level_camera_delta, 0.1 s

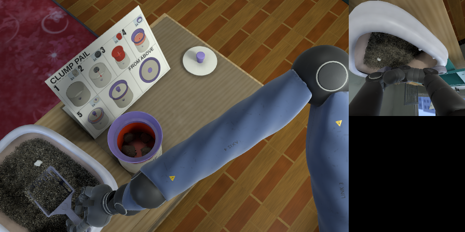R -284 991 127, -68 74 0, 0 -1 -100, 0, tips 0 1 162, 15 -26 119, -15 34 179. Base. Camera 1173, 0 92 40, 100 0 0

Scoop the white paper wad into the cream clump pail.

R481500468497500496500t500502500i500501501m500483495 B500500502
